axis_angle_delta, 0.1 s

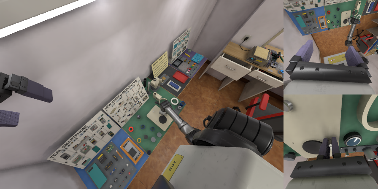R 224 -395 39, -16 -2 -99, 12 -99 0, 10. L 460 83 753, -16 -22 -96, -26 -93 26, 94. Base. Camera 203 -47 972, 31 -34 -89, -74 -68 0

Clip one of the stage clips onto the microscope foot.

right position: 0.0 0.0 0.1; gripper: 0.0
left position: 0.0 0.0 0.0
